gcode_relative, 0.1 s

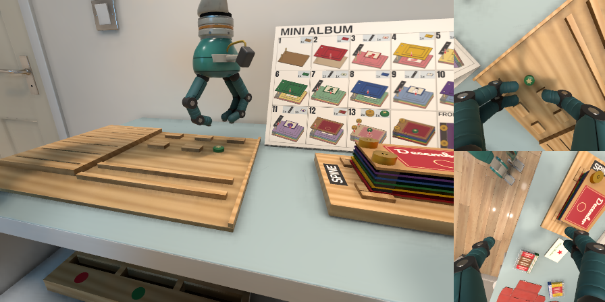R 425 -193 1028, 1 1 -100, 76 65 1, 114, tips 0 -66 146, 12 65 147, -12 65 147. L 522 259 925, 2 -1 -100, -92 39 -2, 32, tips 0 26 130, 12 -23 131, -12 -23 131. Base. Head 30 21. Camera 185 47 1020, 81 47 -36, 50 -87 0

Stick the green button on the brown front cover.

T1 G91 G1 X0.0 Y0.0 Z0.0 A0.0 B0.0 C0.0 S113.5
T2 G91 G1 X-0.2 Y0.3 Z-3.8 A-0.3 B0.4 C1.0 S30.7
T2 M100 (thumb) 0.0 -2.4 -1.0
